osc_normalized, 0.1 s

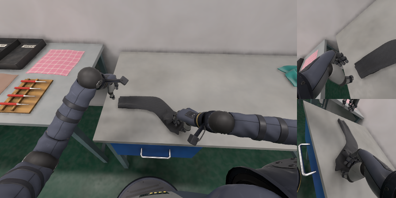R 357 -214 820, 3 2 -100, 89 45 4, 22, tips 15 28 124, 21 65 126, 4 65 125, -12 66 121, -28 68 109. L 563 62 899, 3 -1 -100, -97 24 -3, 46, tips 15 -16 124, 21 -77 125, 4 -78 126, -12 -78 122, -28 -80 110. Base. Head -12 52. Camera 124 -16 1374, 60 -13 -79, -21 -98 0

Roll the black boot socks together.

[0.000, 0.000, -0.009, 0.000, 0.000, 0.000, 0.54, 0.000, 0.000, 0.000, 0.000, 0.000, 0.000, 0.000, 0.000, 0.000, 0.000, 0.000, 0.000, 0.000, 0.000, 0.000, 0.000, 0.000, 0.000, 0.000, 0.000, 0.000, 0.03, 0.000, 0.000, 0.000, 0.000, 0.000, 0.000, 0.000, 0.000, 0.000, 0.000, 0.000, 0.000, 0.000, 0.000, 0.000, 0.000, 0.000, 0.000, 0.000, 0.000]
